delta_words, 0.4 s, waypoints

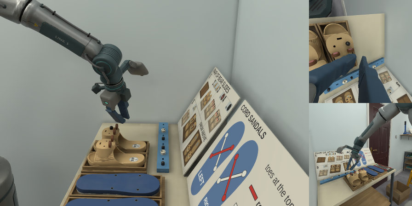R -109 388 945, 13 90 42, 47 -43 77, 13. Base. Camera 517, 0 34 94, 100 0 0

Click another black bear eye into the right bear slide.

R right 68 down 23 away 16 tipnear 3 cw 37 tipright 2 B500500500
